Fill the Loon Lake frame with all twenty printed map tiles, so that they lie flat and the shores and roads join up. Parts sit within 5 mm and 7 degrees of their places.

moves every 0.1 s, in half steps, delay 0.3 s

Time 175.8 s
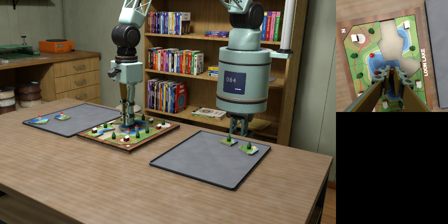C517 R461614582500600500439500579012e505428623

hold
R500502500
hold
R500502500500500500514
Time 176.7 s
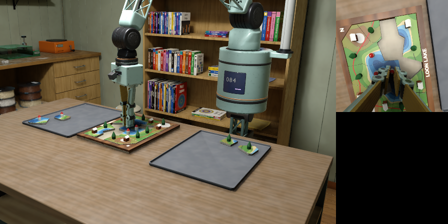C517 R462616581500600500439500579014e505430622

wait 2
R500488500
R500474500500500500505
R500460500
R504458498
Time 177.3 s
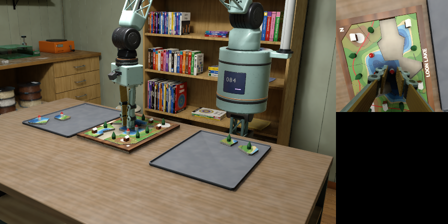C517 R462616581500600500439500579027e505430622

R523470492500502500500
R546484483
R575496469500502500500
R597500458
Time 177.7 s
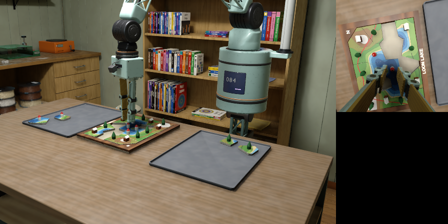C517 R462608581500600500439500579032e507425624

R614500452500504500500
R617500450501504498500
R617498450501504498500
R617500450
